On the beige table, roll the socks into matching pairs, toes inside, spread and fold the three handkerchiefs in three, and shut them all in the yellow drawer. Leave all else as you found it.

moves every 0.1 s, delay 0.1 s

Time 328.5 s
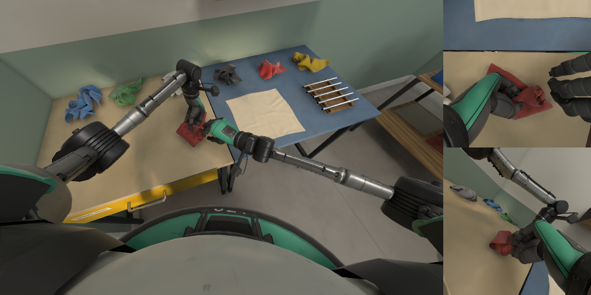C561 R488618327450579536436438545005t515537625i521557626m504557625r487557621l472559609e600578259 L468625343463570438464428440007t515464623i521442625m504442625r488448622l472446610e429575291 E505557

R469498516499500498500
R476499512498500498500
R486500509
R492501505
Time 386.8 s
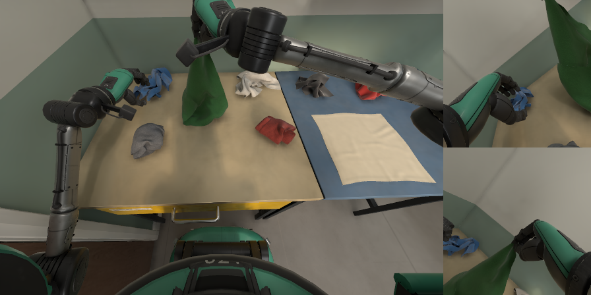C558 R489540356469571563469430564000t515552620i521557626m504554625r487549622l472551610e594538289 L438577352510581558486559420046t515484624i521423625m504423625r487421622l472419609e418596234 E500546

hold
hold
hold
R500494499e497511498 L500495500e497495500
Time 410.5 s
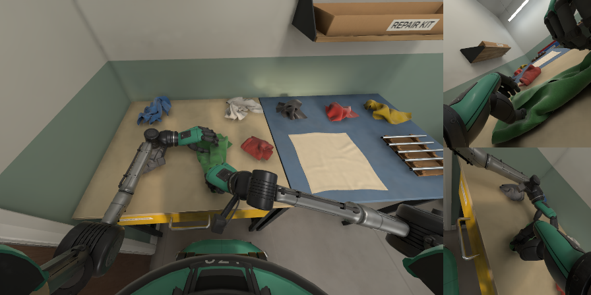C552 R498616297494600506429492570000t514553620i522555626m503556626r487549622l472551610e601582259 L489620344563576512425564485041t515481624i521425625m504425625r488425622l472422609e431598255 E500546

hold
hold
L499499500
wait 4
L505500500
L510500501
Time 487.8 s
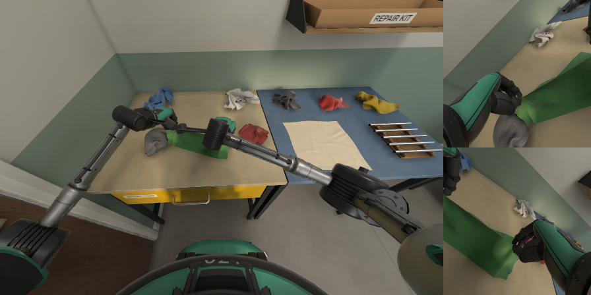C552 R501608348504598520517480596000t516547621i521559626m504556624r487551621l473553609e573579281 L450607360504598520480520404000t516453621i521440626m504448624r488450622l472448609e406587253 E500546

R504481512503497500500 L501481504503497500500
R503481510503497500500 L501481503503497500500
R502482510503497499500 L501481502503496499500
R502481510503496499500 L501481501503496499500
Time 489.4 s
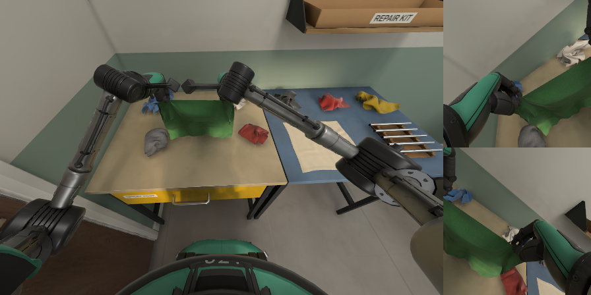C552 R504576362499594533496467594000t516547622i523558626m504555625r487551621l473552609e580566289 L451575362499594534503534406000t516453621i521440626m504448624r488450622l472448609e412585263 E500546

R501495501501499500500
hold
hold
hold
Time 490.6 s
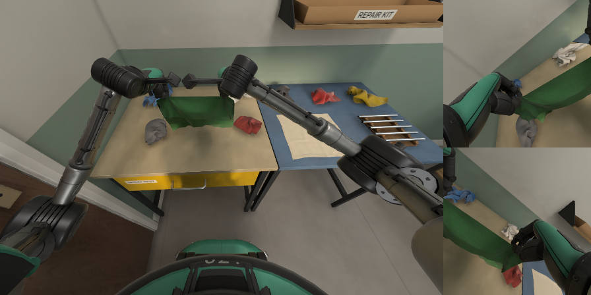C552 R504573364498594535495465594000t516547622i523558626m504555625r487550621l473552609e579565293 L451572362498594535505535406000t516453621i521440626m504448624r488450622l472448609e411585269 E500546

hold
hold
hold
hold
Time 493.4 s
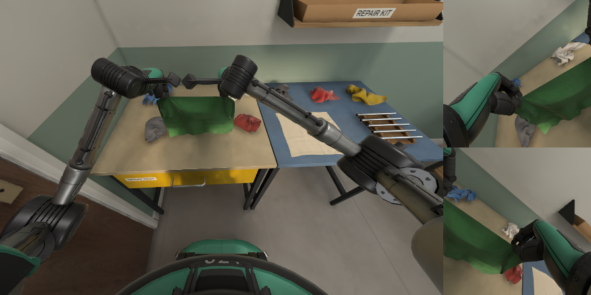C552 R504573363498594534495466594000t516548622i523558626m504555625r487550621l473552609e580565289 L451573362498594534505534406000t516453621i521440626m504448624r488450622l472448609e412584265 E500546

hold
hold
hold
hold
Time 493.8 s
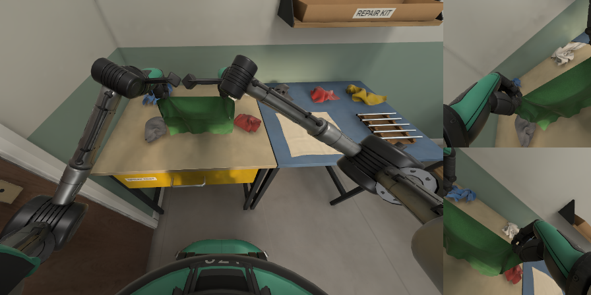C552 R504573363498594534495466594000t516548622i523558626m504555625r487550621l473552609e580565289 L451573362498594534505534406000t516453621i521440626m504448624r488450622l472448609e412584265 E500546

hold
hold
hold
hold
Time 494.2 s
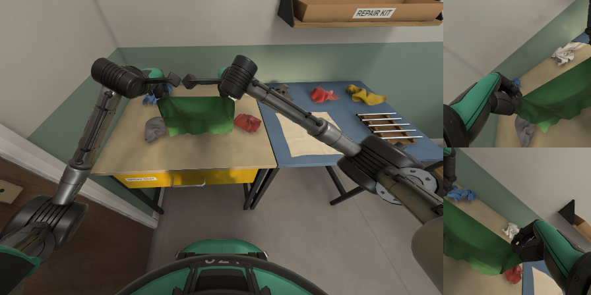C552 R504573363498594534495466594000t516548622i523558626m504555625r487550621l473552609e580565289 L451573362498594534505534406000t516453621i521440626m504448624r488450622l472448609e412584265 E500546

hold
hold
R498505499 L498505499
R497511499 L497511499
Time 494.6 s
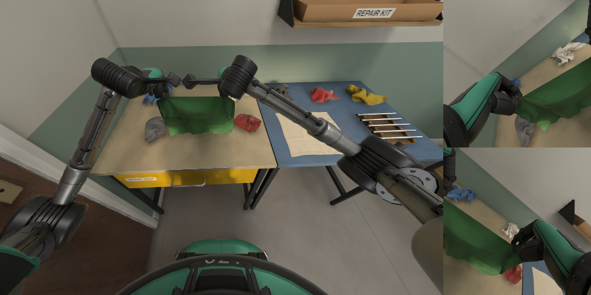C552 R504573363498594534495466594000t516548622i523558626m504555625r487550621l473552609e580565289 L451573362498594534505534406000t516453621i521440626m504448624r488450622l472448609e412584265 E500546

R496515499 L496514499
R496514499 L496513499
R497513498 L497513498
R499511498 L498512498
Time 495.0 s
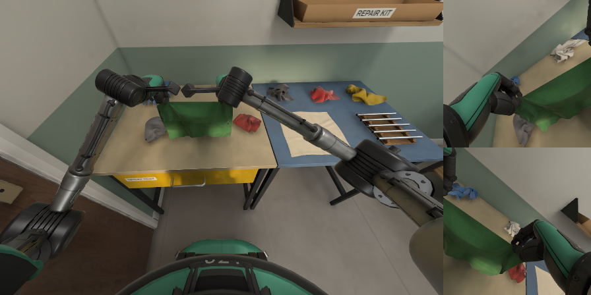C552 R503579363498594534495466594000t516548622i523558626m504555625r487550621l473552609e579567288 L450578361498594534505534406000t516453621i521440626m504448624r488450622l472448609e411586262 E500546

R500511496499500500500 L499510496499500500500
R500510494498500500500 L499509494498500500500
R501509490497500500500 L500508490497500500500
R501508487497500500500 L500508487497500500500
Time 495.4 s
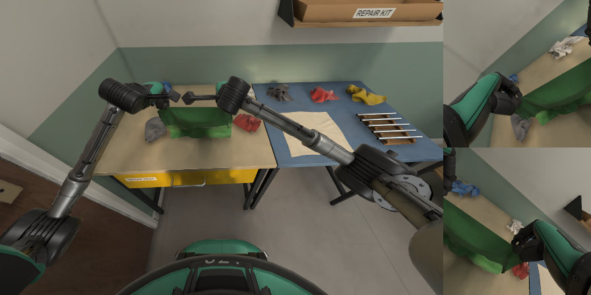C552 R502584361498595533495467594000t516548622i523558626m504555625r487550621l473552609e579569287 L450583359498595532505532406000t516453621i521440626m504448624r488450622l472448609e411587259 E500546

R501508483497500500500 L501507484497500500500
R501508481497500500500 L500508482497500500500
R501507481497500500500 L501508481497500500500
R501507481497500500500e505502496 L501508480497500500500
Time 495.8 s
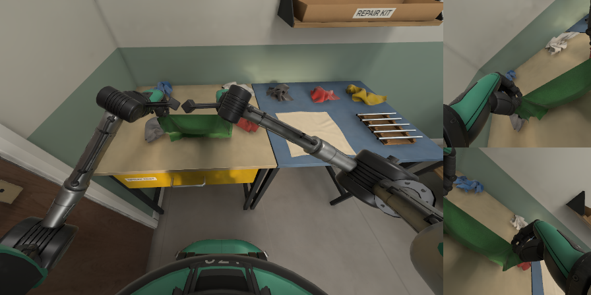C552 R503587354498596529495471596000t516548622i523558626m504555625r487550621l473552609e581571285 L450586353498596529505529404000t516453621i521440626m504448624r488450622l472448609e409588255 E500546

R501508482496500499500 L501507481497500500500
R501508483 L500507482497500500500
R501508483497500500500 L500508484496500500500
R501508484496500500500 L500509485496500500500
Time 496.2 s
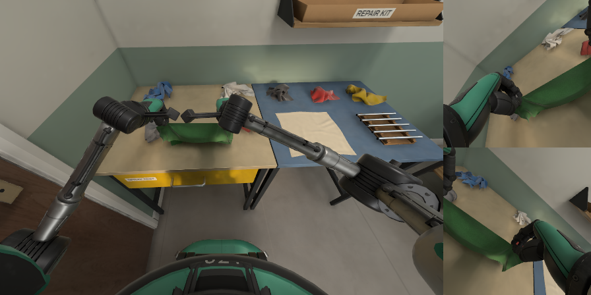C552 R503590347499597525495475597000t516548622i523558626m504555625r487550621l473552609e583573283 L450589345498597525505525403000t516453621i521440626m504448624r488450622l472448609e407589250 E500546

R501508485496500500500 L501508486496500500500
R501509486496500499500 L501509485497500499500
R501509486497500500500 L501508485497500499500
R501509485497500500500 L500509485496500500500
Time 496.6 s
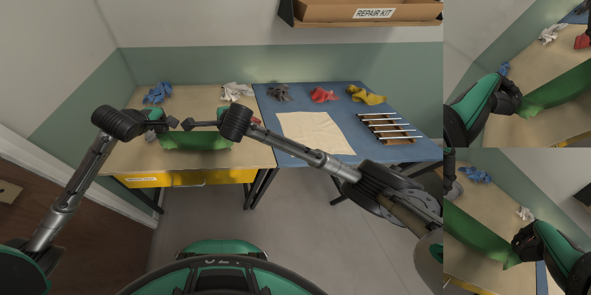C552 R503594340499598520495480598000t516548622i523558626m504555625r487550621l473552609e584575281 L451593339499598520505520402000t516453621i521440626m504448624r488450622l472448609e406590245 E500546

R501508485496500500500 L500509486496500500500
R501509486496500499500 L500509486497500500500
R501509488497500499500 L500509487497500500500
R501509488497500500500e503501497 L500508488496500500500
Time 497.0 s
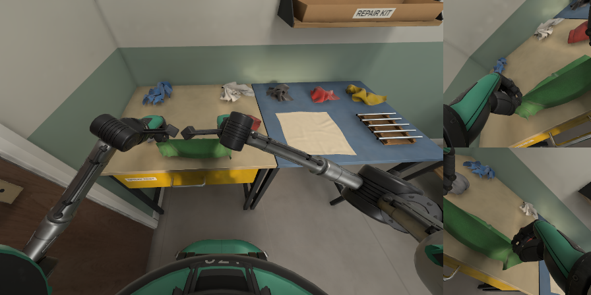C552 R504598334499599515495485599000t516548622i523558626m504555625r487550621l473552609e585577279 L451597333499599516505516401000t516453621i521440626m504448624r488450622l472448609e405591241 E500546

R501508488496500500500 L500509488496500500500
R501509489496500500500 L501509489496500500500
R501510490495500500500 L501509491495500500500
R501509492494500500500 L500508492494500500500
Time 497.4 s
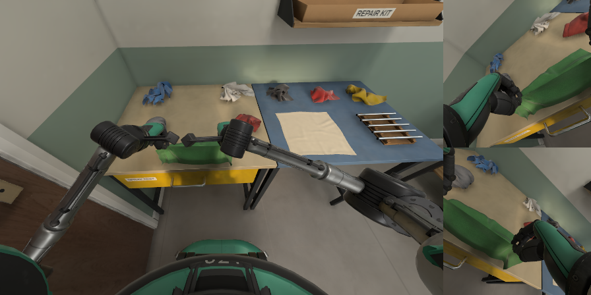C552 R504602330499599510495490599000t516548622i523558626m504555625r487550621l473552609e586578278 L451601328499599510505510401000t516453621i521440626m504448624r488450622l472448609e405591238 E500546

R501505496 L500505495
R500502498498500499500
L500500500
R500499500
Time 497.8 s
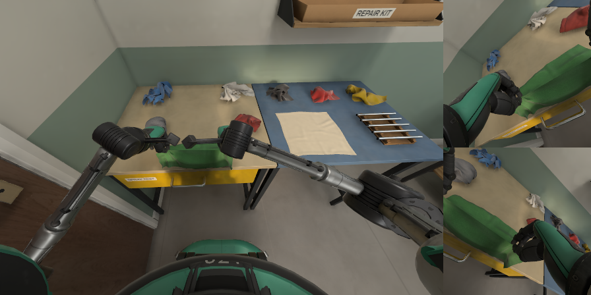C552 R504604328500600505495495600000t516548622i523558626m504555625r487550621l473552609e585579277 L451603326499600506505506400000t516453621i521440626m504448624r488450622l472448609e405591237 E500546

hold
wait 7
R501500496499500500500 L500500496499500500500
R501501491498500500500 L500501491498500500500
R501502489498500500500 L500502489497499500500
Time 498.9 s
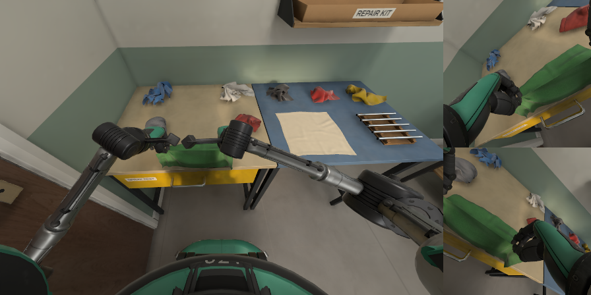C552 R504604327500600505495495600000t516548622i523558626m504555625r487550621l473552609e585579277 L452603325499600505504505400000t516453621i521440626m504448624r488450622l472448609e405591237 E500546

R500502488498500500500 L500501489497499500500
R501501489497500500500 L500501489497500500500
R501501489497500500500 L500501489
L500501493
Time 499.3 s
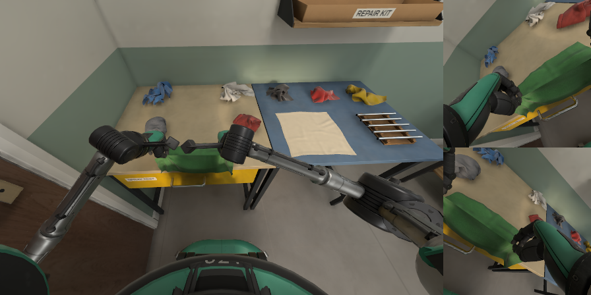C552 R504604322500600501495499600000t516548622i523558626m504555625r487550621l473552609e586580276 L452603321499600501505501400000t516453621i521440626m504448624r488450622l472448609e404591235 E500546

R500500497 L500500497499500500500
hold
hold
hold
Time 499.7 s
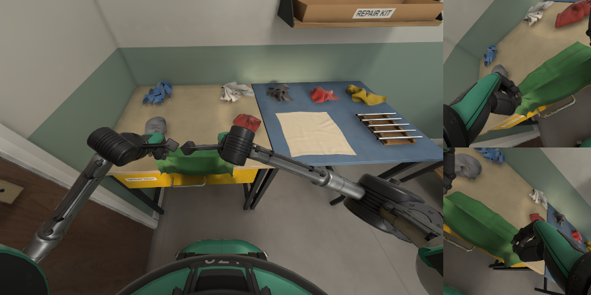C552 R504605321500600500495500600000t516548622i523558626m504555625r487550621l473552609e586580275 L452603320500600500505500400000t516453621i521440626m504448624r488450622l472448609e404591234 E500546

hold
hold
hold
hold
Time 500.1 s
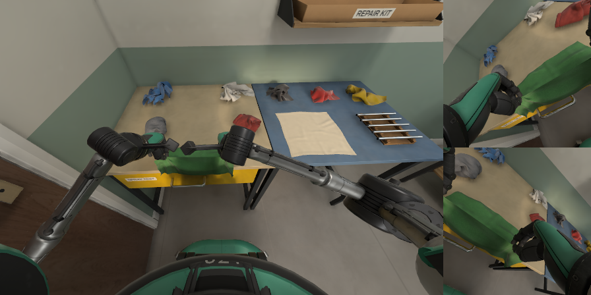C552 R504605321500600500495500600000t516548622i523558626m504555625r487550621l473552609e586580275 L452603320500600500505500400000t516453621i521440626m504448624r488450622l472448609e404591234 E500546

hold
hold
hold
R500501507497500500500 L500501507498500500500
R500502514495500500500 L499502515495500500500
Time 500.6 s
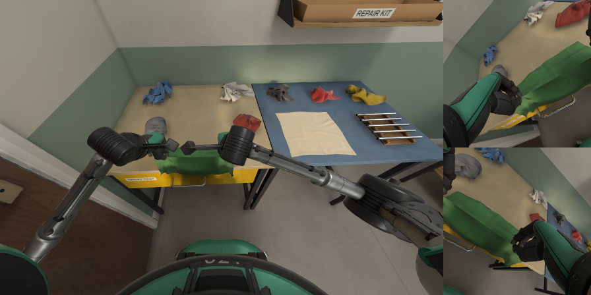C552 R504605321500600500495500600000t516548622i523558626m504555625r487550621l473552609e586580275 L452604320500600500505500400000t516453621i521440626m504448624r488450622l472448609e404591234 E500546

R499502518494500500500 L499503519494500499500
R499503518494500499500 L499503519494500499500
R499503517494500499500 L499504517494500500500
R500504516494500500500 L500503516494500500500
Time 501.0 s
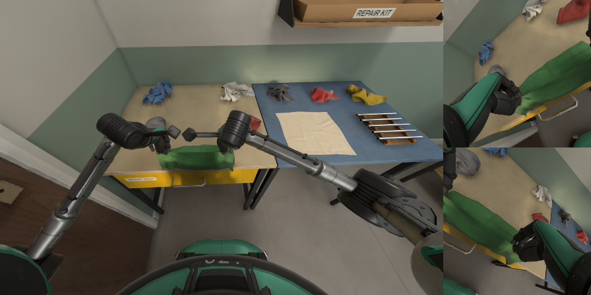C552 R504606327501600491495509599000t516548622i523558626m504555625r487550621l473552609e583579278 L451605327500600491505491400000t516453621i521440626m504448624r488450622l472448609e407591242 E500546

R500504516494500500500 L500504516494500500500
R500504516494500500500e494494509 L500504516494500500500
R499505516494500500500 L499506515493500500500
R499505515493500500500 L499506515492500499500t503480490
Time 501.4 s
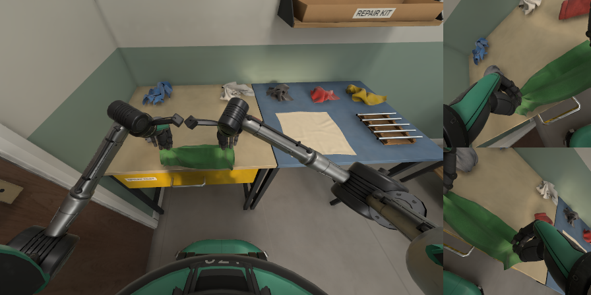C552 R504608334501598482495518598000t516548621i523558626m504555625r487550621l473552609e580577281 L451607333500598482505482402000t516453621i521440626m504448624r488450622l472448609e410591251 E500546

R500506514492500499500 L499506515492500499500
R500506514492500499500 L499506514492500500500i499521492
R500507514492500500500 L499507513492500500500m500506497
R499507514492500500500 L500508513492500500500t503480489r500501500l500501500
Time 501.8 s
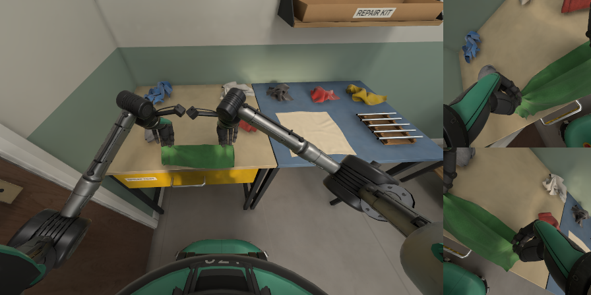C552 R503610339502596471495529596000t516548621i523558626m504556625r487550621l473552609e575575284 L451609338501596471505471404000t515452621i520440626m504448624r488450622l472448609e414589259 E500546

R500508513492500499500 L500509512492500500500t503479489
R500509512491500499500 L500509512492500500500i500522491
R500510512491500500500 L499509511491500500500m501506497
R500510511492500500500 L499510511491500499500
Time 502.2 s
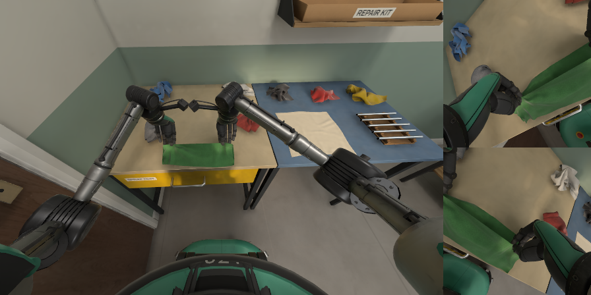C552 R503614344502591459495541591000t516548621i523558626m504556625r487550621l473552609e570573287 L451613343502591459505459409000t515452621i520440626m504448624r488451622l472449609e418587266 E500546

R500511510492500500500 L499511510491500499500
R500511510492500499500 L500512509492500500500
R500512510492501499500 L500512509492500500500
R499511509492500499500 L500512508492500500500
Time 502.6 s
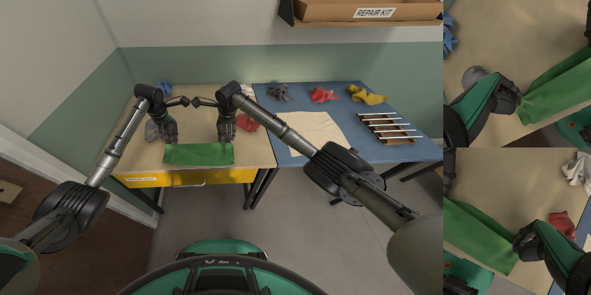C552 R503618347503585448495552585000t516548621i523558626m504556625r487550621l473552609e563571290 L450617347503585448504448415000t516452621i520440627m504448625r488451622l472449609e422584273 E500546

R500507505495500500500 L499507505495500500500
R500503502
hold
hold
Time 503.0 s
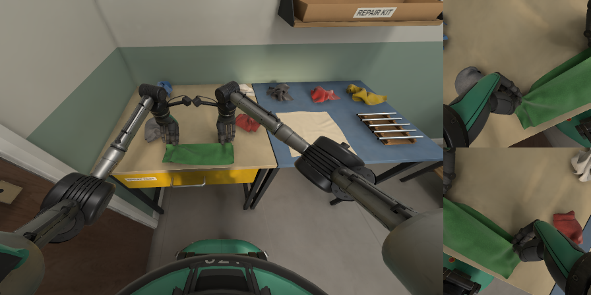C552 R503621349503582443496557582000t516548621i523558626m504556625r487550621l473552609e558569291 L450619348503582443504443418000t516452621i520440627m504448625r488451622l472449609e425582277 E500546

L500500500
hold
R500500501 L500501501
R500500503499500500500 L500501503499500500500
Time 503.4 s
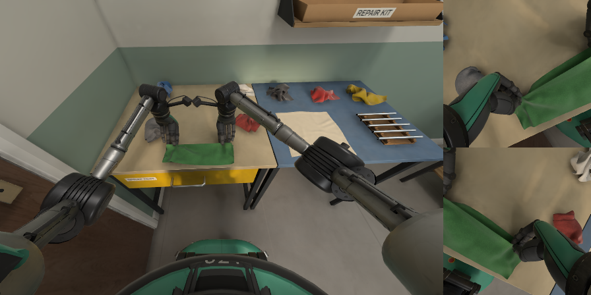C552 R503621349503582443496557582000t516548621i523558626m504556625r487550621l473552609e558569291 L450620348503582443504443418000t516452621i520440627m504448625r488451622l472449609e425582277 E500546

R500501505 L500501505
R500502506499500500500 L500501507499500500500
R500502505499500500500 L499501506499500500500
hold
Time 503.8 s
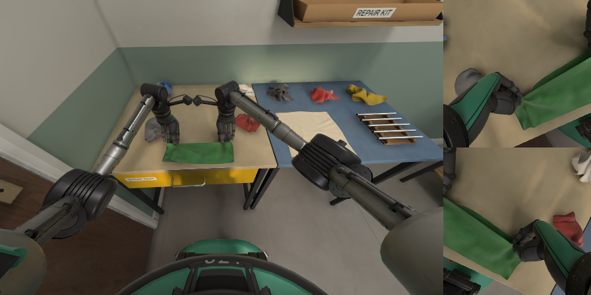C552 R503621351503581442496558581000t516548621i523558626m504556625r487550621l473552609e556567292 L450620351503581442504442419000t516452621i520440627m504448625r488451622l472449609e426580279 E500546

L500500500
hold
hold
hold
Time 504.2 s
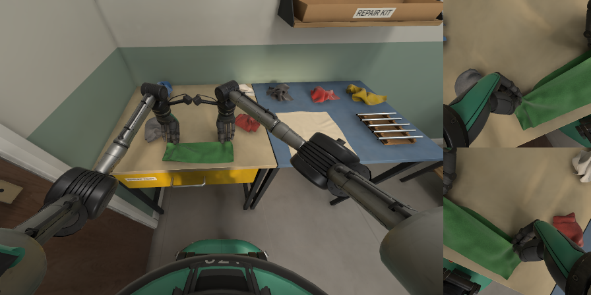C552 R503621352503581442496559581000t516548621i523558626m504556625r487550621l473552609e555567293 L450620351503581441504441419000t516452621i520440627m504448625r488451622l472449609e427580279 E500546

Rt503520489
Rt502512494i497487495m501495497r500502500l499502500 L500500500501500500500t502488494i500517494m500503498r500498500l500498500
R500499500501500500500t500496500i498496498m500501499r500507500l499506500 L500499500t500503501i500507498m500496500r500493500l500494500
Rt499488503i498500499m500502500r500508500l500506500 L500499500501500500500t499510503i500503499m500495501r500493500l500492500
R500499500501500500500t500482503i499504499m500507500r500510500l501508500 L500499500501500500500t498517503i499497499m500489501r500492499l500490500
R500499501501500500500t500486503i499503500m500504501r500504500l500505500 Lt499512502i500498499m500496500r500496500l500495500
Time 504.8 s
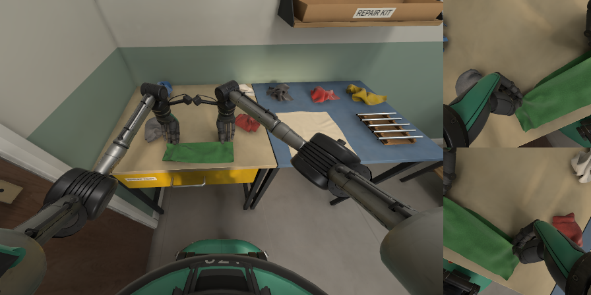C552 R503621352503582442496558581001t515541623i521557625m504557625r488557621l472558609e555567293 L450620351503582442504442418000t516459623i521444626m504444625r488445622l472443609e426580279 E500546

Rt500489501i500507501m500507501r500507500l500508500 L500499501501500500500t500510501i500494500m500494500r500492500l500493500
R500499501501500500500t500497500i500503500m500503500r500503500l500505500 Lt500502500i500498500m500499500r500496500l500497500
R500498501502500500500t500495500i500506500m500506500r500507500l500507500 L500498501501500500500t500505500i500493500m500493500r500492500l500492500
Rt500499500i500502500m500501500r500502500l500502500 L500498501501500500500t500501500i500498500m500498500r500498500l500498500
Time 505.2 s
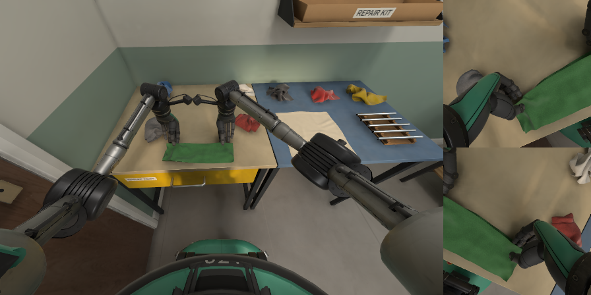C552 R503621352503582443496557582020t515529624i521564625m504564625r487564621l473566609e556567292 L450620351503582443504443418017t515470625i521438625m504438625r488438621l472435609e426580279 E500546

R500498502502500500500t500496500i500505500m500504500r500504500l500505500 L500498503502500500500t500505500i500494500m500494500r500494500l500494500
R500498504502500500500t500499500i500502500m500502500l500502500 L499498504503500500500t500502500i500498500m500498500r500498500l500498500
R500497508503500500500t500497500i500503500m500504500r500504500l500504500 L499497507504500500500t500505500i500496500m500496500r500495500l500496500
R500497509504500500500r500502500l500502500 L499497509504500500500t500502500i500498500m500499500r500498500l500499500
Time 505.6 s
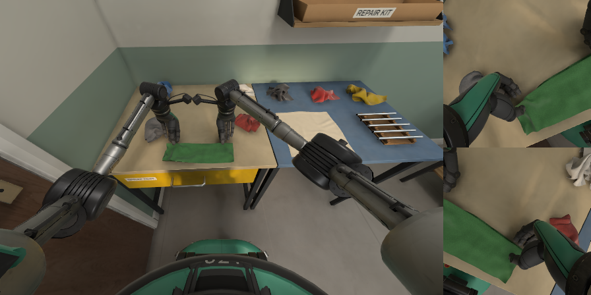C552 R503620354503584446496554584027t515526624i521568625m504568625r487569621l472570609e556567292 L450619353503584446504446416026t515473625i521433625m504432625r487432622l472430609e426580279 E500546

R500496510504500500500t500497500i500503500m500503500r500502500l500503500 L500496510503500501500t500503500i500497500m500497500r500497500l500497500
R499496509504500500500 L500496509504500501500
R499493508508500501500t500498500i500502500m500502500r500502500l500502500 L500493508509500500500t500503500i500498500m500497500r500498500l500497500
R499491505514500501500t500498500i500502500m500502500r500502500l500502500 L500491506514500500500i500498500r500498500
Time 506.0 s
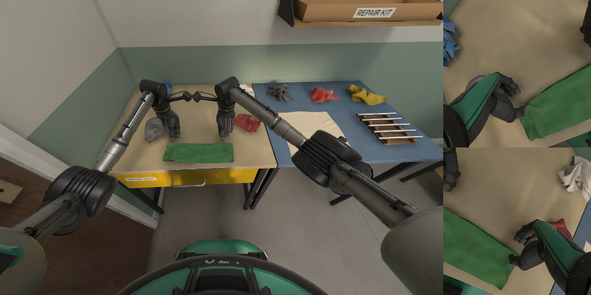C552 R502619358503587451496549587033t515523624i521571625m504571625r487571621l472574609e555566293 L450618357502587451505451413032t515476624i521430625m504429625r487429622l472427609e426579280 E500546

R500488503517500501500 L500488504517500501500t500502500i500498500m500498500r500498500l500498500
R500485502517500501500t500498500i500502500r500502500l500502500 L500485503517500501500t500502500i500498500m500498500r500498500l500498500e484508483
R500482503517500501500m500501500e522504495 L499482504517500500500
R500480503517500501500t500498500m500502500r500502500e521502496 L499480504517500500500t500502500i500498500m500498500r500498500l500498500
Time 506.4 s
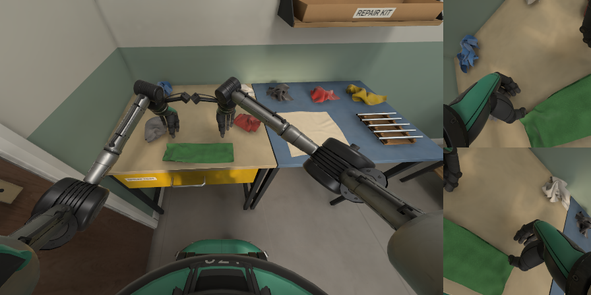C552 R502614361501596472495528596037t515521624i521573625m504573625r487573621l472576609e563569291 L450613360501596472505472404037t515479624i521427625m504427625r487427622l472425609e422583274 E500546

R499478503517500501500i500501500l500501500e518501496 L500478503517500500500m500499500
R499476502517500501500t500498500i500502500r500502500l500502500 L500475503517500501500t501502500i500498500m500499500r500498500
R500474502517500501500m500501500r500501500 L500473502517500501500i500499500m500499500r500499500l500499500
R501475501516500501500i500501500l500501500 L499475502516500501500
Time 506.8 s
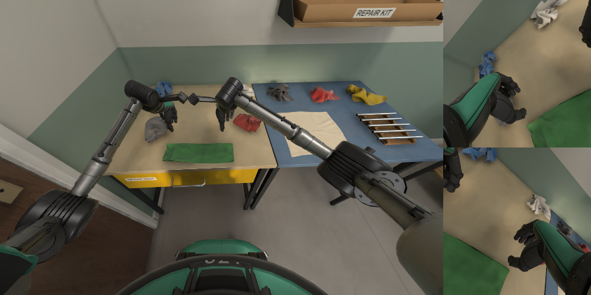C552 R502605363500600497495503600040t514519624i521575625m504575625r487575621l472577609e571570289 L450604362500600496505496400040t515481624i521425625m504426625r487425622l472423609e417585268 E500546

R500483501510500501500 L500484501510500500500
L500493501504500500500
hold
hold
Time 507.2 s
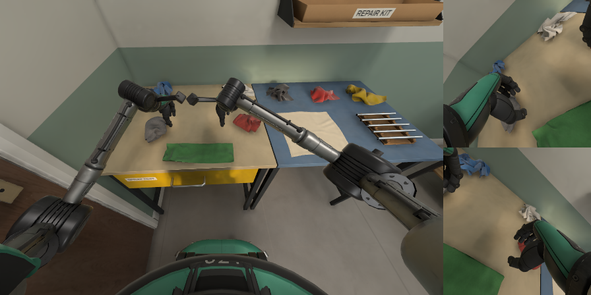C552 R502599364499600509495491599041t514519624i521575625m504575626r487576621l472578609e574570288 L449598363499600509505509401041t515481624i521425625m504425625r487424622l472422609e414586265 E500546

hold
L500500499 B503500500
B510501500
B517501500
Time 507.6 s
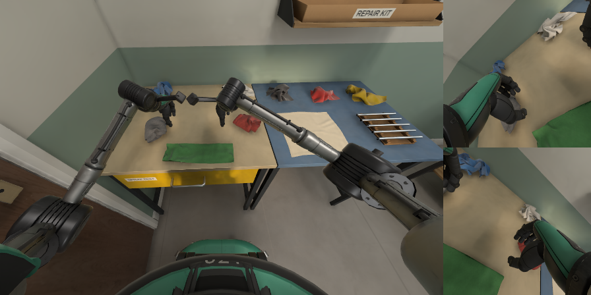C552 R502599364500600509495491599041t514519624i521575625m504575626r487576621l472578609e574570289 L449598363499600509505509401041t515481624i521425625m504425625r487424622l472422609e414586265 E500546

B524501499
B529501499
B534502499
B537503500
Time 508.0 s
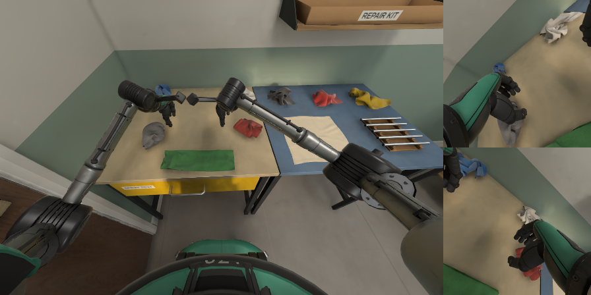C552 R502600364500600509495491600041t514519624i521575625m504575626r487576621l472578609e574570287 L449599363499600509505509400041t515481624i521425625m504425625r487424622l472422609e414586263 E500546

B539503499
B539502499
B538502499
B536502500
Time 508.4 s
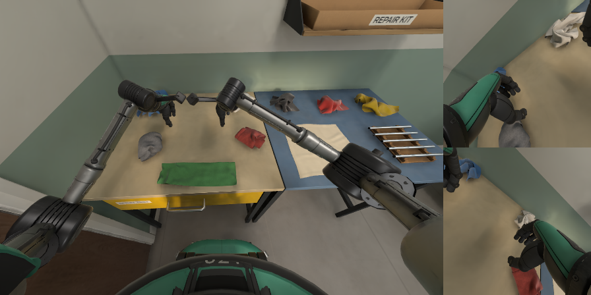C552 R502600364500600509495491600041t514519624i521575625m504575626r487576621l472578609e575570286 L450599363499600509505509400041t515481624i521425625m504425625r487424622l472422609e414586263 E500546

B532502500
B527501500
B521501499
B514501499
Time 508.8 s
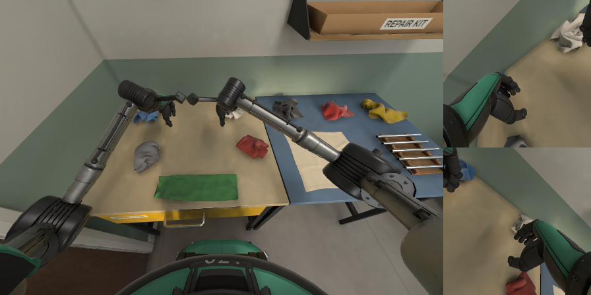C552 R502600364500600508495492600041t514519624i521575625m504575626r487576621l472578609e574570287 L450599363499600508505508400041t515481624i521425625m504425625r487424622l472422609e414586263 E500546

hold
hold
hold
hold
